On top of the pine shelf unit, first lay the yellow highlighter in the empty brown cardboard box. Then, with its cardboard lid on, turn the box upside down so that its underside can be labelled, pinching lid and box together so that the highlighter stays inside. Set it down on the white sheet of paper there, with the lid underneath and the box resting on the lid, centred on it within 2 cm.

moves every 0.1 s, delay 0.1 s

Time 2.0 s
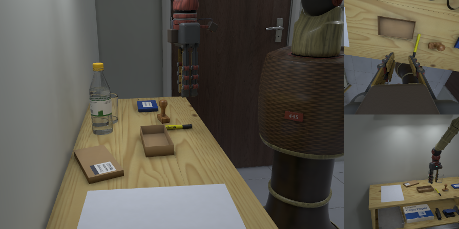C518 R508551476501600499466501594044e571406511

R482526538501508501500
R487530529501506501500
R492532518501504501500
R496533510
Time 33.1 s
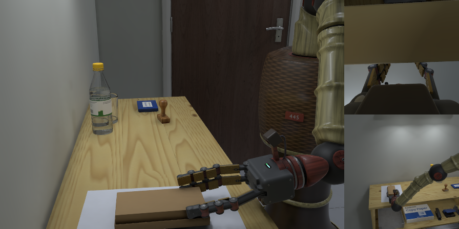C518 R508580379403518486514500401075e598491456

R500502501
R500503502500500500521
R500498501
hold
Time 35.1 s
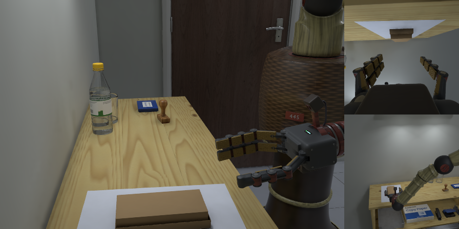C518 R525564381403518486515500401112e609473460

R502495501
hold
R500498501
hold
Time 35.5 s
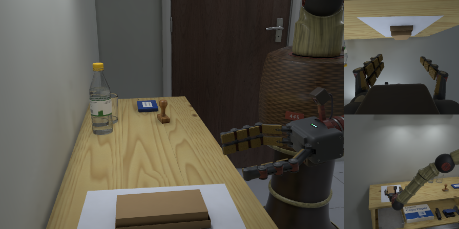C518 R528561382403518486514500401112e610471460

hold
hold
hold
hold
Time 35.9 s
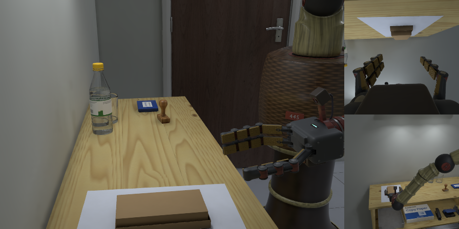C518 R528561382402517486514500401112e610471460

hold
hold
hold
hold
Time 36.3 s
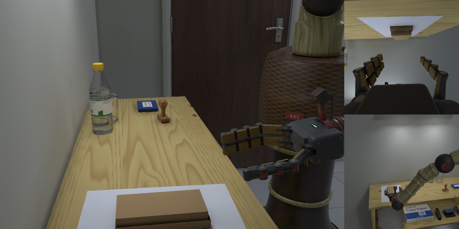C518 R528561382402517486514500401112e610471460

done
